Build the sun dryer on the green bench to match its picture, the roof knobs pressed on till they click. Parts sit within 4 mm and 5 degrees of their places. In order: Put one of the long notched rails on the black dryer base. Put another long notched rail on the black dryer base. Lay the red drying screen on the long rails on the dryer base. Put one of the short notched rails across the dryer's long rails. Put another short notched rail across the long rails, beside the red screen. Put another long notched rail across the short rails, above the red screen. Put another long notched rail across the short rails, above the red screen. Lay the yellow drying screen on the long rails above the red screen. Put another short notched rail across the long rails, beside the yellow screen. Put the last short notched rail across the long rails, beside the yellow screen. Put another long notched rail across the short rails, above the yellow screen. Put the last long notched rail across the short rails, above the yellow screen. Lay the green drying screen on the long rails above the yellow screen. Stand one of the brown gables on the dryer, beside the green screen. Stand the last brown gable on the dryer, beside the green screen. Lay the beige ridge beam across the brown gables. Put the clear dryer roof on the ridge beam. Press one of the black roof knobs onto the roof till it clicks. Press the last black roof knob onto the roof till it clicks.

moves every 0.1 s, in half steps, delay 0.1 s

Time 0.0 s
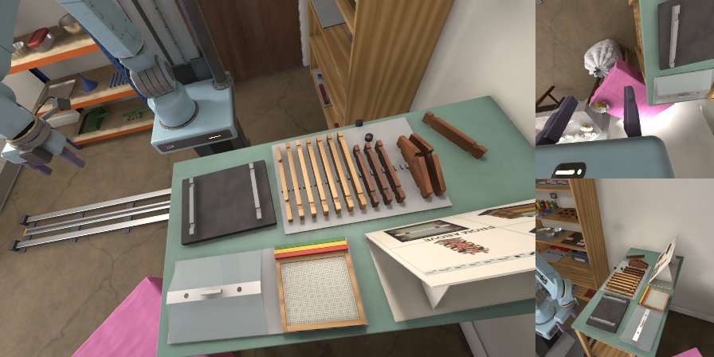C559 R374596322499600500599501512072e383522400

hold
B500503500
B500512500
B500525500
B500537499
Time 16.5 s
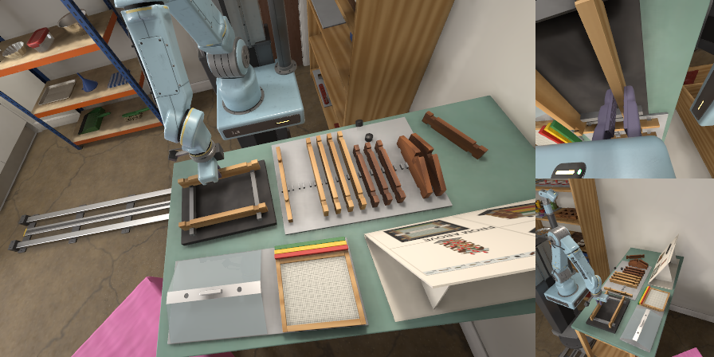C559 R434648341500600500483500599011e437529388

R500516500500500500500
R500514500
R500508500
hold
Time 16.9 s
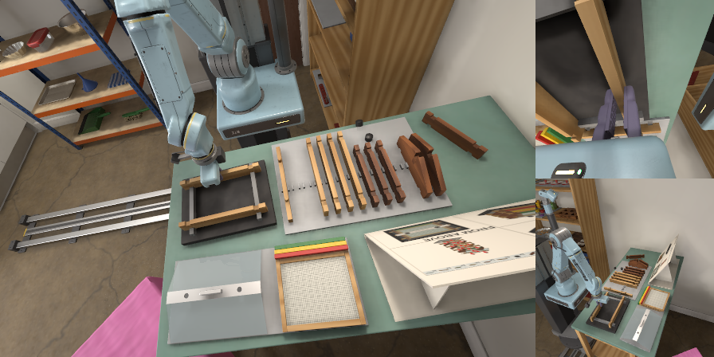C559 R434650341500600500483500599011e437531385

hold
R500502500
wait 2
R500502500500500500510
R500502500500500500507
hold
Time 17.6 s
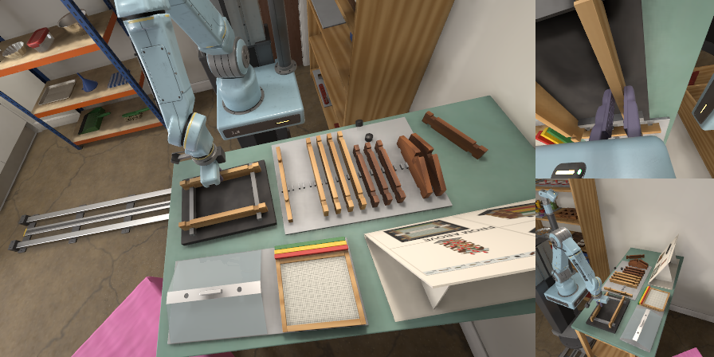C559 R434650341500600500483500599019e437531385

hold
R501498501
R500494503
R500482506
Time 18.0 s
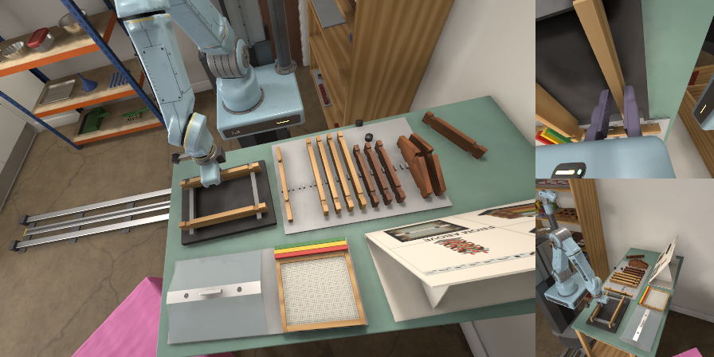C559 R434650341500600500483500599018e437531385

R499466507
R494454521
R485450549
R480458569500498500500
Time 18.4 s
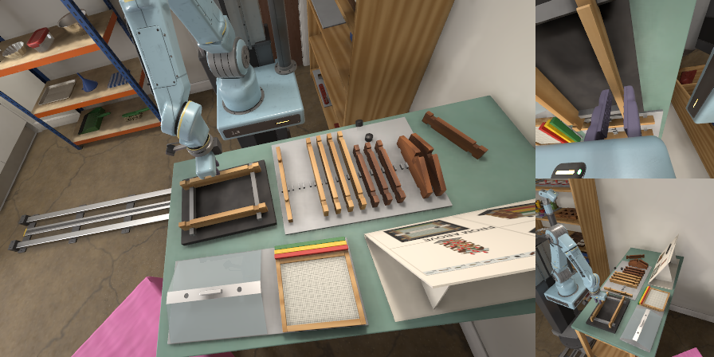C559 R433642345500600500483500599018e437527392

R481474567
R486494550500500500515
R493510526
R496516507
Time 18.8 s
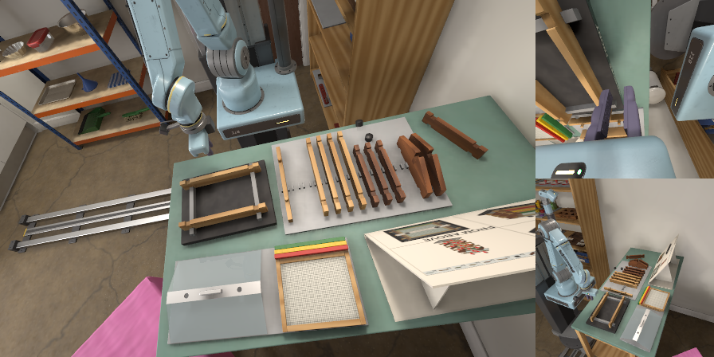C559 R430638357500600499482501598020e438522406

R499514501
hold
hold
hold
R503486494500500500485
